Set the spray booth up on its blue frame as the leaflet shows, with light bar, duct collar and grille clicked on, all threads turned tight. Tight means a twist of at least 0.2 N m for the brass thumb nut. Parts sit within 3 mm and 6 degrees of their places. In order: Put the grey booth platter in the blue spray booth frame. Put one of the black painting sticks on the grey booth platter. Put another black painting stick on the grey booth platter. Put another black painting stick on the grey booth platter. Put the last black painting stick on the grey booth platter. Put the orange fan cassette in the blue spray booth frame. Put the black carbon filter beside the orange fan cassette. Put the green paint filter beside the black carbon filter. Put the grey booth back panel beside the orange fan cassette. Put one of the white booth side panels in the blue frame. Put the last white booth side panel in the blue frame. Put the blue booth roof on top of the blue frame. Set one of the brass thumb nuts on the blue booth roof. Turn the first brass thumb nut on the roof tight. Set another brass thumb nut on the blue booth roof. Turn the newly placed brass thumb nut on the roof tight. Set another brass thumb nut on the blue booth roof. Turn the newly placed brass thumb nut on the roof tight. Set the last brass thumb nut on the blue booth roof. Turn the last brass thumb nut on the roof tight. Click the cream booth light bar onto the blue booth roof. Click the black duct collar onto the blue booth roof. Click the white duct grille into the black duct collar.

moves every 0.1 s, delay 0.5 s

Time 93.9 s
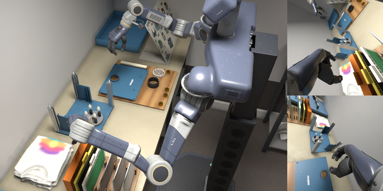C547 R466741561499600500415499448027t515525625i524567625m506568625r490540566l478539560e550731595 L428747428453588510486503401038t515489625i515417626m506456575r490460567l479461560e510738385

L501518500499500500500
L502512501
L502507501
L501504500
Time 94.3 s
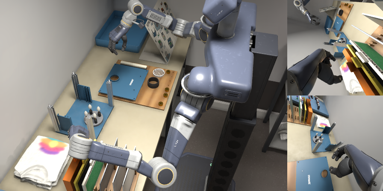C547 R466741561500600500415500448027t515525625i524567625m506568625r490540566l478539560e549731596 L428752420447584514475501403038t515489625i515417626m506456575r490460567l479461560e513740384

hold
hold
hold
hold
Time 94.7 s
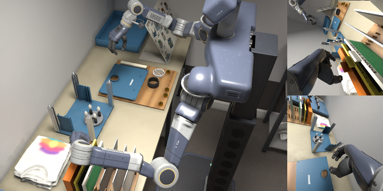C547 R466741561500600500415500448027t515525625i524567625m506568625r490540566l478539560e549731596 L428758420447584514475500403038t515489625i515417626m506456575r490460567l479461560e515743386

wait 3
L502498501
hold
L502499500
hold
hold
L501504500
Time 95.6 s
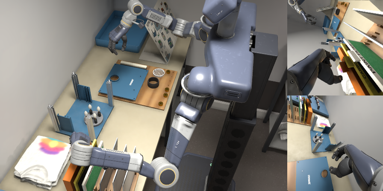C547 R466741561500600500415500448027t515525625i524567625m506568625r490540566l478539560e549731596 L428759420447584514475500403038t515489625i515417626m506456575r490460567l479461560e515743386

L500510500
L500512500
L501512500
L501510500500501500500e502500500
L501506500
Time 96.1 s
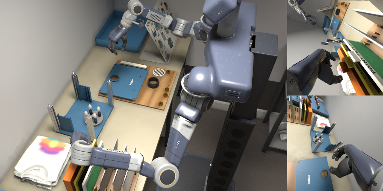C547 R466741561500600500415500448027t515525625i524567625m506568625r490540566l478539560e549731596 L428759420447584514475500403038t515489625i515417626m506456575r490460567l479461560e515744386

L501504500500500500500
L502503500
hold
hold
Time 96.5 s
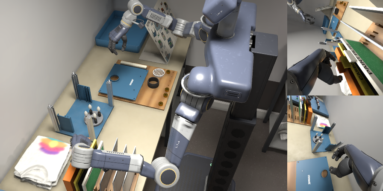C547 R466741561500600500415500448027t515525625i524567625m506568625r490540566l478539560e549731596 L428764420447584514475500403038t515489625i515417626m506456575r490460567l479461560e516745387

hold
Lt500495500i500505500
hold
Li500505500
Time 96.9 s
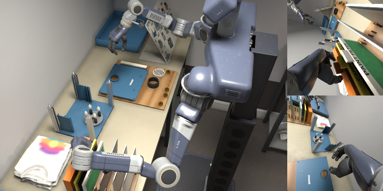C547 R466741561500600500415500448027t515525625i524567625m506568625r490540566l478539560e549731596 L428766420447584514474500403038t515489625i515417626m506456575r490460567l479461560e517745387

Lt500496500i500505500
Lt500496500i500505500
Lt500496500i500505500
Lt500496500i500505500
Lt500495499i500506499m500500499r500500499
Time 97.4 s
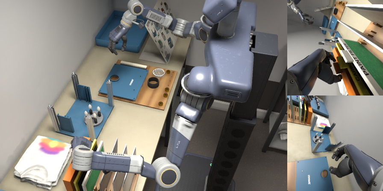C547 R466741561500600500415500448027t515525625i524567625m506568625r490540566l478539560e549731596 L428766420447584514474500403031t515485625i515422626m506456575r490460567l479461560e517745387

Lt501484496i502516496m500500497r500500497l500500498
Lt502474493i503526492
Lt502472492i503527491m500500497r500500497l501500497
L501499500t502471492i504528491m500500497r500500497
Lm500500497r500500497l501500497
Lm500500497r500500497
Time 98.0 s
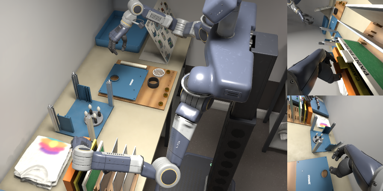C547 R466741561500600500415500448027t515525625i524567625m506568625r490540566l478539560e549731596 L428766420448584514474500403025t515481624i515427625m506456573r490460565l479461559e517745387

Lm500500497r500500497l500500498
L501495500m500500497r500500497l500500498
L501488500
L501479500m500500497r500499498l500499498
L502474501
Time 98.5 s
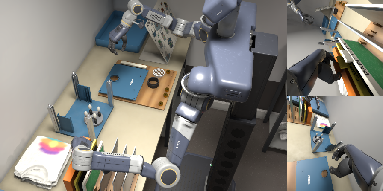C547 R466741561500600500415500448027t515525625i524567625m506568625r490540566l478539560e549731596 L428766420447584514474500403023t516480624i517428625m506456569r490460561l479461555e517745387

L503469501
L502467501m500499499r499499499l500499499
L501464503
L500457507e485479492
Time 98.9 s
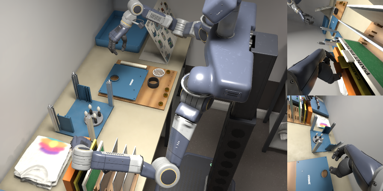C547 R466741561500600500415500448027t515525625i524567625m506568625r490540566l478539560e549731596 L428763420448584514474500403023t516480624i517428625m506456566r490460558l479461553e516744386

L499452512t502471492r500498499e482474492
L498450515e479473496
L497449518e477471499
L497450521500501500500e476470502
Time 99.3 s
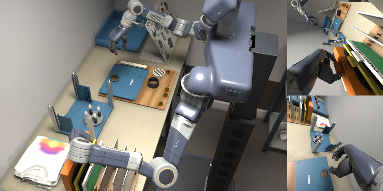C547 R466741561500600500415500448027t515525625i524567625m506568625r490540566l478539560e549731596 L428751420448584514474500403024t516480624i518428625m506456563r490459557l479459551e512739384

L495454526e475471506
L494460533e475472510
L492468540500501501500e475476515
L490477545e475481520
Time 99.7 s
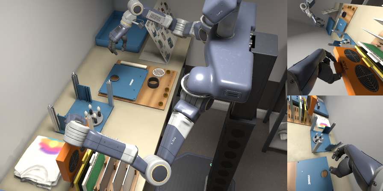C547 R466741561500600500415500448027t515525625i524567625m506568625r490540566l478539560e549731596 L427730425448584514474500403024t516480624i518428625m506455563r490457556l478459551e503727382

L490486548e477486523
L490493550501501500500e479490525
L490497551e480492527
L490498551500501501500e481492529
